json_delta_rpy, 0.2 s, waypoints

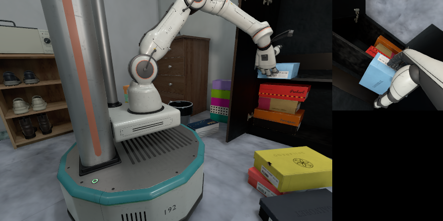R 925 -98 605, 98 18 -1, -1 -1 -100, 128, tips 21 -8 177, 30 141 178, 6 141 178, -18 142 172, -39 140 150. Base. Camera -168 -627 614, 45 84 -31, 88 -48 -4

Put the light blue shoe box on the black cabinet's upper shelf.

{"arm": {"position": {"x": 21.5, "y": 6.1, "z": 0.1}, "rotation": {"roll": 0.0, "pitch": -0.2, "yaw": 0.0}, "thumb": {"thumb_x": 0.2, "thumb_y": 0.1, "thumb_z": 0.1}, "index": {"index_x": -0.1, "index_y": -0.5, "index_z": -0.1}, "middle": {"middle_x": 0.1, "middle_y": -0.2, "middle_z": 0.0}, "ring": {"ring_x": 0.1, "ring_y": 0.3, "ring_z": -0.1}, "little": {"little_x": -0.4, "little_y": 2.2, "little_z": -0.9}}, "base": {"forward": 0.1, "left": 0.0, "turn_left": 0.0}}
